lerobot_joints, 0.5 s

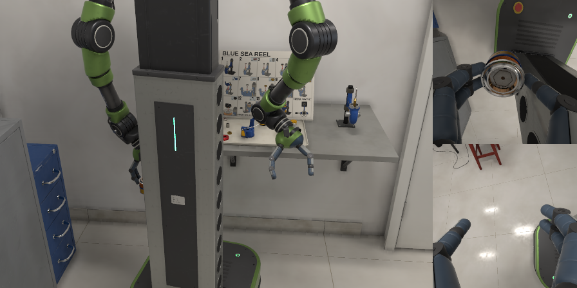R joints -46 -41 83 -15 -103 -62, -75 -351 829, -67 -21 -71, -15 98 -14, 100, tips 0 -59 145, 12 58 147, -12 58 147. L joints -22 -34 55 88 -36 32, -7 184 678, 0 -1 -100, 3 -100 1, 51, tips 0 34 145, 12 -34 146, -12 -35 147. Torso joints 823. Base. Camera -1352 -449 1567, 86 23 -45, 26 -97 0
{"right_j1.pos": -45.8, "right_j2.pos": -41.2, "right_j3.pos": 82.7, "right_j4.pos": -14.8, "right_j5.pos": -103.2, "right_j6.pos": -61.6, "right_grip.pos": 79, "right_thumb_x.pos": 0.0, "right_thumb_y.pos": -59.0, "right_thumb_z.pos": 145.1, "right_index_x.pos": 11.5, "right_index_y.pos": 57.8, "right_index_z.pos": 146.8, "right_middle_x.pos": -11.5, "right_middle_y.pos": 57.8, "right_middle_z.pos": 146.8, "left_j1.pos": -22.0, "left_j2.pos": -34.3, "left_j3.pos": 54.8, "left_j4.pos": 88.3, "left_j5.pos": -36.4, "left_j6.pos": 32.3, "left_grip.pos": 40, "left_thumb_x.pos": 0.0, "left_thumb_y.pos": 33.9, "left_thumb_z.pos": 145.0, "left_index_x.pos": 11.5, "left_index_y.pos": -33.9, "left_index_z.pos": 146.4, "left_middle_x.pos": -11.5, "left_middle_y.pos": -34.6, "left_middle_z.pos": 146.5, "t1.pos": 823.3, "forward.pos": 0.0, "left.pos": 0.0, "turn_left.pos": 0.0}

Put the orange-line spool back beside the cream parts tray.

{"right_j1.pos": -46.2, "right_j2.pos": -41.3, "right_j3.pos": 82.8, "right_j4.pos": -14.4, "right_j5.pos": -103.4, "right_j6.pos": -61.4, "right_grip.pos": 79, "right_thumb_x.pos": 0.0, "right_thumb_y.pos": -59.2, "right_thumb_z.pos": 145.1, "right_index_x.pos": 11.5, "right_index_y.pos": 57.9, "right_index_z.pos": 146.1, "right_middle_x.pos": -11.5, "right_middle_y.pos": 57.9, "right_middle_z.pos": 146.1, "left_j1.pos": -24.2, "left_j2.pos": -36.0, "left_j3.pos": 69.9, "left_j4.pos": 78.8, "left_j5.pos": -42.1, "left_j6.pos": 39.6, "left_grip.pos": 29, "left_thumb_x.pos": 0.0, "left_thumb_y.pos": 26.6, "left_thumb_z.pos": 143.7, "left_index_x.pos": 11.5, "left_index_y.pos": -27.2, "left_index_z.pos": 145.4, "left_middle_x.pos": -11.5, "left_middle_y.pos": -26.8, "left_middle_z.pos": 145.5, "t1.pos": 823.4, "forward.pos": 0.0, "left.pos": 0.0, "turn_left.pos": 0.0}
